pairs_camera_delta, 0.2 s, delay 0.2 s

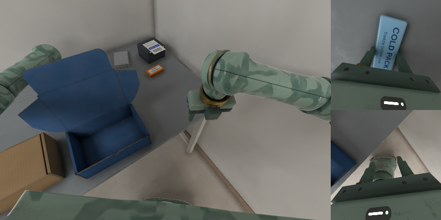R 116 21 465, 0 45 89, 100 -6 3, 60. L -443 -94 703, -9 47 88, 78 -52 36, 58. Base. Camera 545, 0 -56 -83

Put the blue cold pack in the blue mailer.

L: position x=-2 y=-15 z=-26 rotation rx=+0.0 ry=+1.1 rz=+1.7 grip=-4 | base forward=+0 left=+0 turn_left=+0.0
